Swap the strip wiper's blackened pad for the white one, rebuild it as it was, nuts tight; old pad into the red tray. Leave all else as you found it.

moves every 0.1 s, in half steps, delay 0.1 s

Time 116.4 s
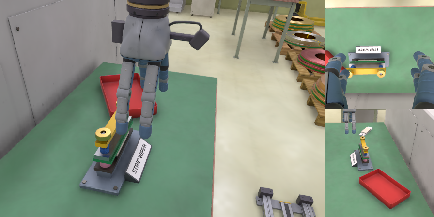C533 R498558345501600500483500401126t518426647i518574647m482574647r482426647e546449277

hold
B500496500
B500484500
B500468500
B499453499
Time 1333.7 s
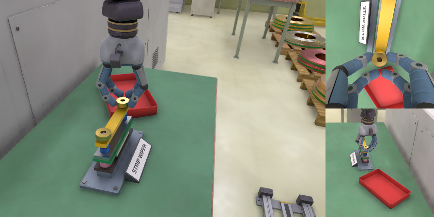C533 R483576380500600500401500490024t519480647i518520646m482511643r482491643e537458326

R485500490502380502500t499510496i501488496m500497499r500502499
R484500488500382500500t499512496i501485495m500494498r500506498
R488500483500382500500t499513496i501484495m500494498r500506498
R490500485502380502500i501485495
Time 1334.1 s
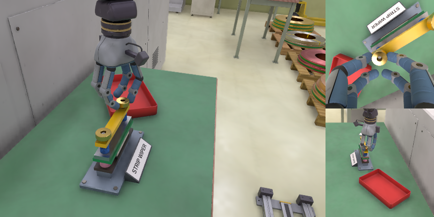C533 R480576378501600500449500414024t519480646i518520646m482509642r482492642e535458325

R496500482502380502500i501486495
R500500480500382500500t499512496i502486496m500499500r500501500
R498500482500394500500t499510496i502488496m500501500r500498500
R504500485500414500500t499509497i502490497m500503501r500497501
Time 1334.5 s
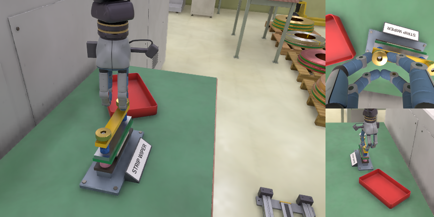C533 R479576375500600500518500402024t519480647i518520646m482508642r482494642e535457323

R505500491500444500500t499508497i502491497m500504501r500496501
R504500496500474500500t500509497i502491497
Rt500510496i502490496m500500501r500500501
Rt500512496i502487496m500497499r500503499
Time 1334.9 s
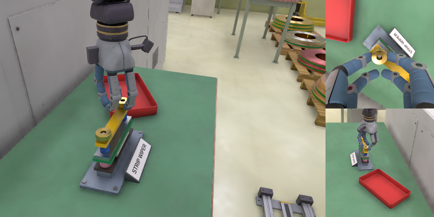C533 R480576373500600500558500419024t519480647i518520646m482511643r482490643e536457322

Rt499513495i502486495m500495498r500505498
R500500500500504500500t500507498i501493498m500498499r500502499
R500500500500510500500t500499500i500500501m500503501r500498501
R498500502500520500500i500501500r500496501
R496500504500536500500t500499500i500501500m500504501r500496501
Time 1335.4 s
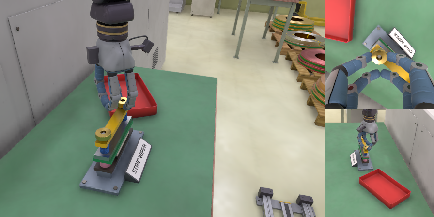C533 R480576373500600500556500417025t519479647i518520646m482509642r482493642e536457322

R497500508500560500500i500501500r500497501
R498500514498588500500t500499500i500501500m500503501r500497501
R500500516498606500500t500496500i500505500m500506501r500494501
R500500518498614500500t500493499i500507500m500512502r500487502
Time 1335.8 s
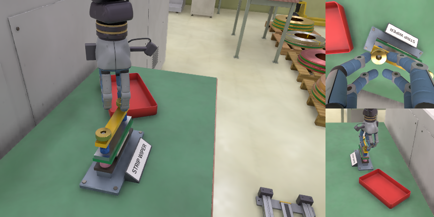C533 R479576375500600500510500400029t519477647i518522646m482513644r482488644e535458324

R504500516500616498500t500495499m500512502r500487502
R508502517500616498500t500498500i500503500m500510502r500489502
R512500513500614500500m500506501r500493501
R514500513498614500500r500496501
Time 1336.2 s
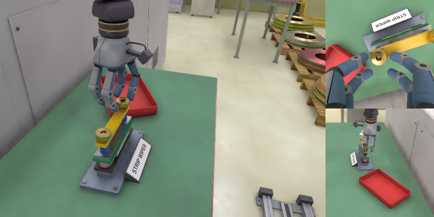C533 R480576379500600500435500424041t519471647i518528646m482525646r482475646e536458325

R515500508498616500500
R517502506498616500500
R516498502500616500500
R518500498500616500500m500501500
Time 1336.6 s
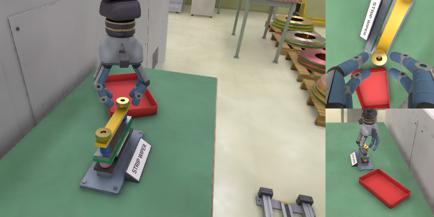C533 R483576380500600500401500485040t519472647i518528646m482527646r482472647e537458326

R515500494500614498500
R515500492498614500500
R513500488498616500500
R513500486500616500500
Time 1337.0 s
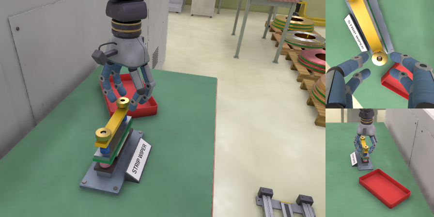C533 R486576379500600500427500568040t519472647i518528646m482528646r482472647e539456324

R507502487500590498500
R503500494500548500500
hold
hold
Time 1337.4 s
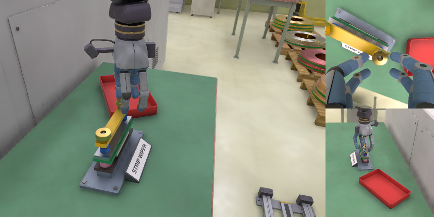C533 R488576377500600500470500595040t519472647i518528646m482528646r482472647e540456323

hold
Rt499504499i500497500m500497500r500504500
Rt499506499i500493500m500494500r500505500
Rt500505500i500495500m500491500r500505500
Rt500504500i500495500m500496500r500505500
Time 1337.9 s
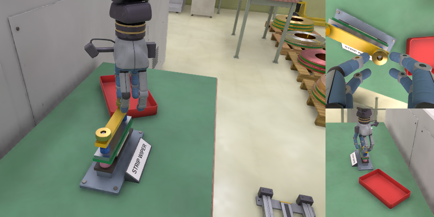C533 R488576377500600500470500596032t518476646i518524646m482525646r482476647e540455323

Rt500504500i500495500m500496500r500505500
Rt500505500i500499500m500497500
Rt500503499i500495498m500495499r500504498
Rt500506498i500489496m500490497r500509497
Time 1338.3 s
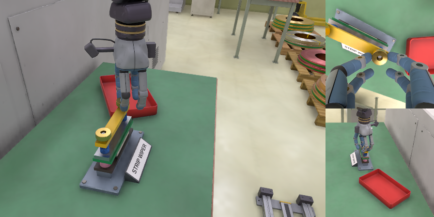C533 R488576377500600500470500596027t518479647i518522647m482519646r482481647e540455323

Rt500510496i500482494m500486495r500514495
Ri500483494
R500500500500496500500t500512496i500482494m500491497r500509497
R500500502500486500500
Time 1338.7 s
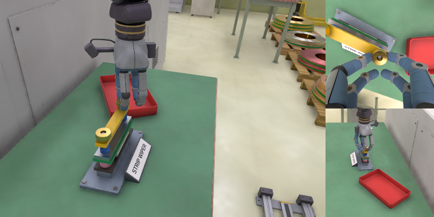C533 R488576377500600500470500596025t518480646i518521646m482508642r482492642e540456323

R498500504500468500500
R497498506500448500500
R493498509500426500500
R489500511500402500500t500510497i500484495m500498499r500502499
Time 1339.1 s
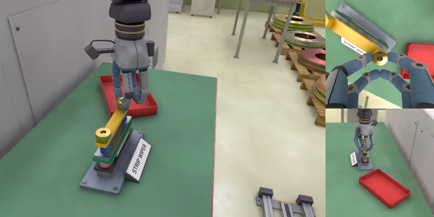C533 R487576378500600500452500587024t519480646i518521646m482506642r482493642e540456324

R487500512500386500500m500499500
R485500510502380500500t499509497i500486496r500501500
R485500506502380502500i500488496m500501500r500499500
R482500502502380500500t499508498i500489497m500501501r500498501
